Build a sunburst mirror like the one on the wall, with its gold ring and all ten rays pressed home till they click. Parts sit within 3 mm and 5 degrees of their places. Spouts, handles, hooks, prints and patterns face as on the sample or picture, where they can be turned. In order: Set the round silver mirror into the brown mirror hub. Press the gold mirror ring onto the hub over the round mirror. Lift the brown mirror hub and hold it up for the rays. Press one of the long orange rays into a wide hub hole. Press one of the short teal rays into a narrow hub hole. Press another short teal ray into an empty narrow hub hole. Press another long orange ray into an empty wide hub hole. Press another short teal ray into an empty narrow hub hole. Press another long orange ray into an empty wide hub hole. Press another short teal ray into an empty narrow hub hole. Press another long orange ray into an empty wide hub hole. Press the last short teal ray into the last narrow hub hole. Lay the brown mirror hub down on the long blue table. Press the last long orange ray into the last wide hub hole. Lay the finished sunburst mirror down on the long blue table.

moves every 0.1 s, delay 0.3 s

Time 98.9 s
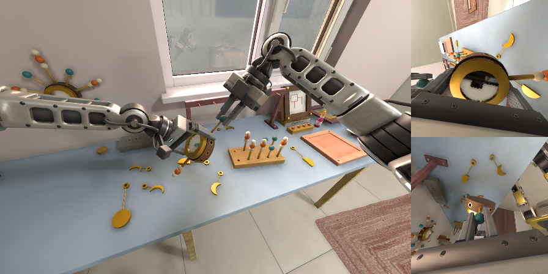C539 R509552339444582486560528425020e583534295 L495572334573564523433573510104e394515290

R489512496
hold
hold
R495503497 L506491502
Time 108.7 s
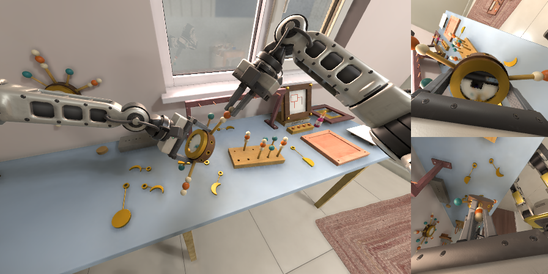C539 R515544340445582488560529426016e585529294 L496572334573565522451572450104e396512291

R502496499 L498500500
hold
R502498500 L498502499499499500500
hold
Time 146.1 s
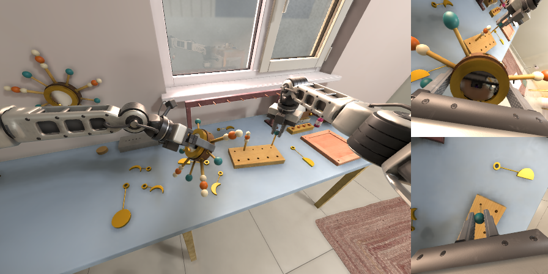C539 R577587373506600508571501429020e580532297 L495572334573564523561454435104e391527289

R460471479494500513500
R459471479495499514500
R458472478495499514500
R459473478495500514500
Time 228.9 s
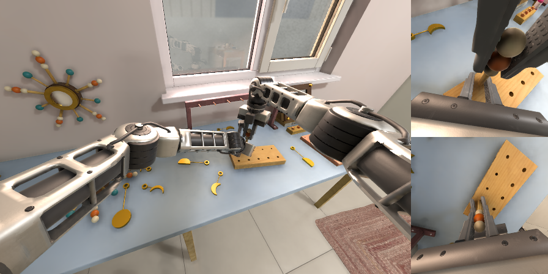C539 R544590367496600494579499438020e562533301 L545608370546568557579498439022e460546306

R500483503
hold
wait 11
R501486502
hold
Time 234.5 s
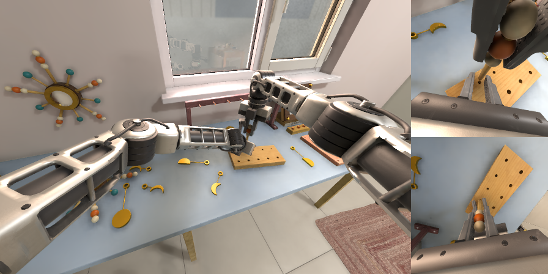C539 R544585369496600494579500438020e561531301 L544606369543571556580499440022e460544307

R500479500 L474475480494495502540
R500488501 L468487483490492504535
R499496500 L466498488487490505500
L466503490485489505500
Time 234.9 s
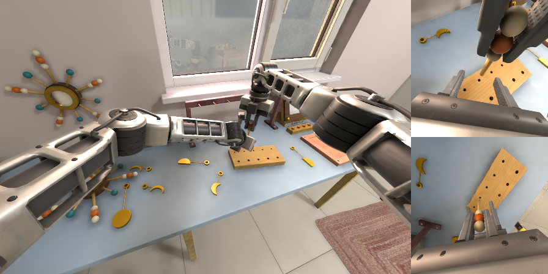C539 R544578368496600494579500438020e561527301 L540597365542572555580499440074e453537309

L465504490485489505500
L465503490486489505500
L466503490486489505500
L467503490485489505500
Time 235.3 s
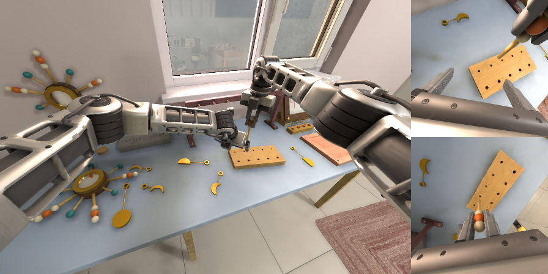C539 R544575368496600494579500438020e560525301 L526594359530583547588494453109e443532310

L466502490485489506500
L466502490486489506500
L466502490487489505500
L463502490487488504500
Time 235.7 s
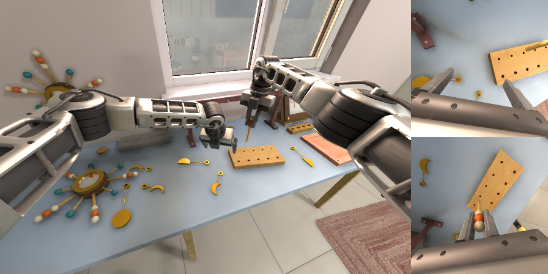C539 R544575369496600494579500438020e560525301 L512595355518593532595492469109e436530310

L460501489488487504500
L457501488489485503500
L455501487491484502500
L453501487493483502500
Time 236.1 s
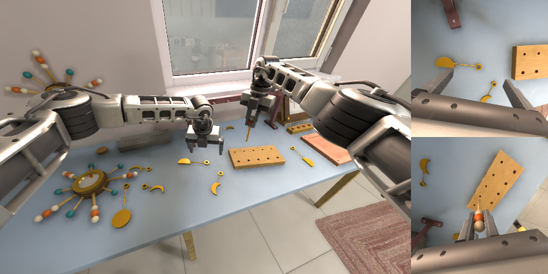C539 R544575369496600494579500438020e560525301 L496596350507599514599495487109e430529309

L451501488495483502500
L450501488497482501500
L449501488499481501500
L450501488499482501500
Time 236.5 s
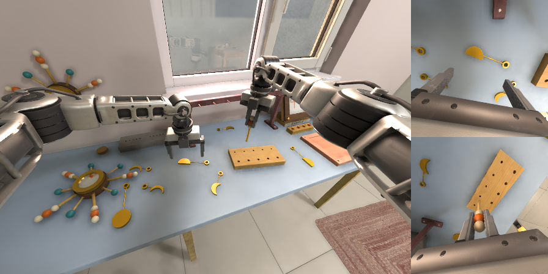C539 R544575369496600494579500438020e560525301 L477596345502600502599498511109e416528305

L450501489499482500500
L450501489500482500500e466497472
L450501489500481501500e468497470
L451501489500481501500e471499470
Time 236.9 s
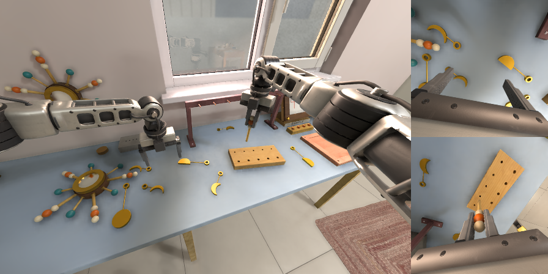C539 R544575369496600494579500438020e560525301 L455596340501600499593500538109e399528296

L451501489499482500500e474501469
L451501489499482500500e476501468
L451501489500482501500e480501468
L452501489500482501500e482500469
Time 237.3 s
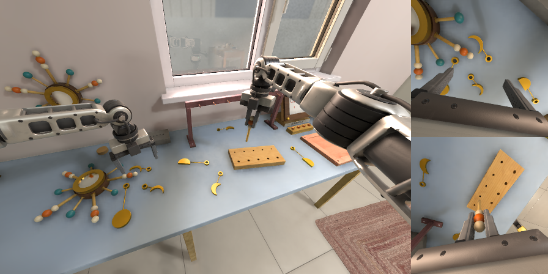C539 R544575369496600494579500438020e560525301 L434597335501600500578500562109e385527283

L452500488500482500500e485500470
L451500489500481500500
L453501489500482501500
L461501491499485501500
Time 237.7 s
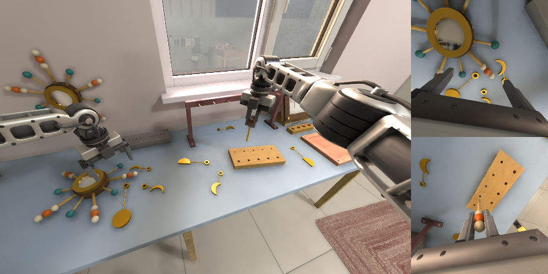C539 R544574369496600494579500438020e560525301 L413597330501600499559500581109e376528269

L471501493499489500500
L484500497500494500500
L494500499
hold
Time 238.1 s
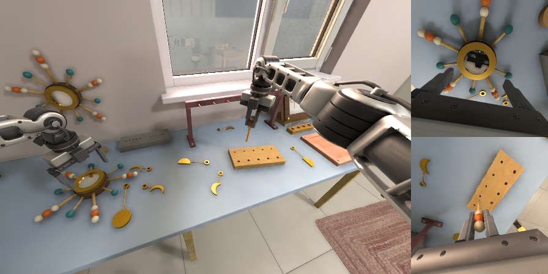C539 R544575369496600494579500438020e560525301 L393597325501600499536500593109e372528258

hold
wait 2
R500499499 L501500500
R500498498
L501500500
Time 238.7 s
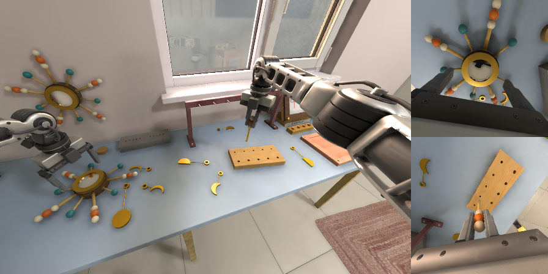C539 R544575369496600494579500438020e560525301 L389597324501600499531500595109e371528256

hold
hold
L500502500
L500512501500501501500
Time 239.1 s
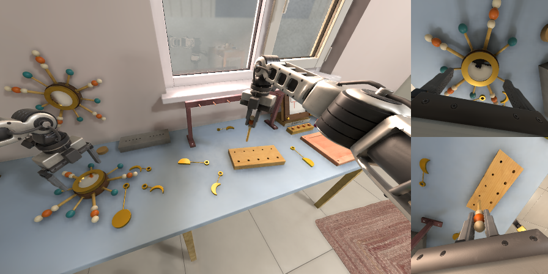C539 R544574368496600494579500438020e562525301 L389597324501600499531500595109e371528256

L499523501
L499525501
L500521500501500500500
L500519500
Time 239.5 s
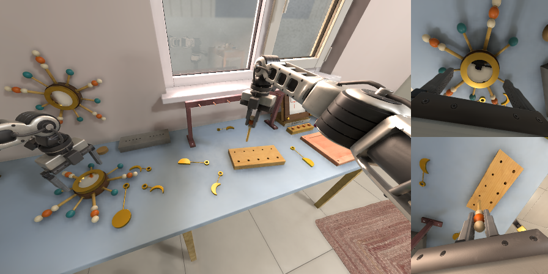C539 R544574368496600494579500438020e562525301 L389601324500600499532501595109e372528256

L500519499
L500518500
L500516500
L500509500
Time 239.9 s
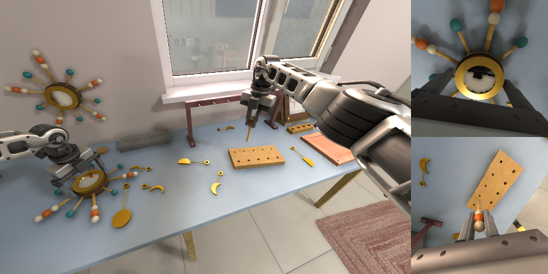C539 R544574368496600494579500438020e562525301 L389610324500600500532500595109e372530258

L500503500
hold
hold
L500500500500500500460
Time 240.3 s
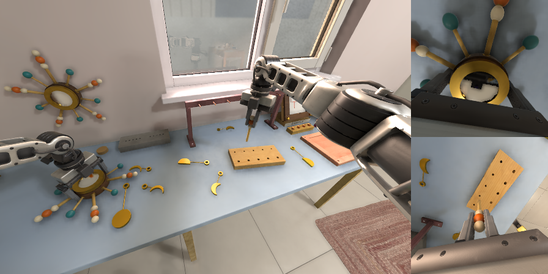C539 R544574368496600494579500438020e562525301 L389615324500600500532500595109e373531260

L500500500500500500460
L500500500500500500490
L500500500500500500490
R500497499501502500500 L500491500500500500490
R499492498502506499500 L500476500
R499488498503508499500 L503460502501501499500
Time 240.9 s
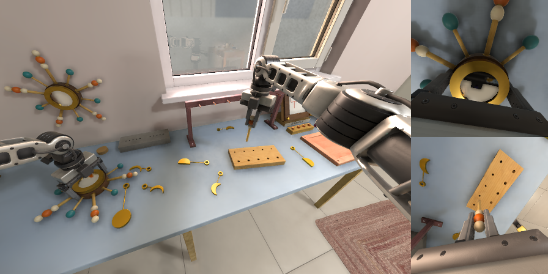C539 R544574368496600494579500438020e562525301 L389615324500600500532500595105e373531260

R499488498503508499500 L507450502501502499500
R500492498502506499500 L517452503503506498500
L531464504506510495500
L541477505508513493500
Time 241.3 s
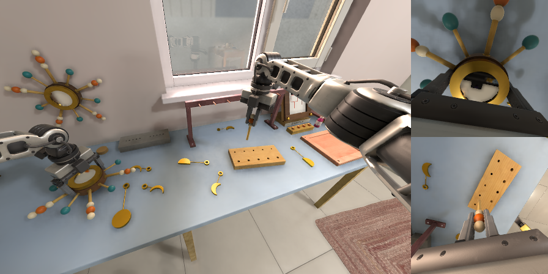C539 R543571367497600497574501433020e566524300 L390607324500600500532500595105e372530257

R500500500 L545485506509514493500
L546489505509514493500
L546491505509514493500
R500500500e499500500 L546491505509514492500e502496507
